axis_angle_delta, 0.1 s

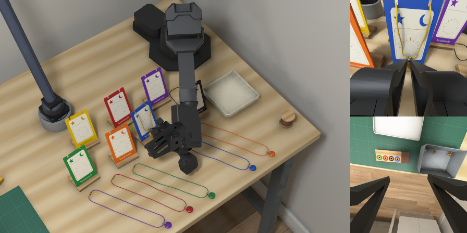R 396 -470 200, -2 -2 -100, -6 100 -2, 66. L 272 154 54, -78 5 -62, 6 100 1, 4. Camera 1006 -452 1454, -42 40 -81, 70 71 -2

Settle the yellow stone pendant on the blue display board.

right position: 0.0 0.0 0.0; rotation: 0.91 -0.25 -0.32 0.1
left position: -0.3 0.0 2.0; rotation: -0.74 -0.61 0.29 0.5; gripper: 0.0
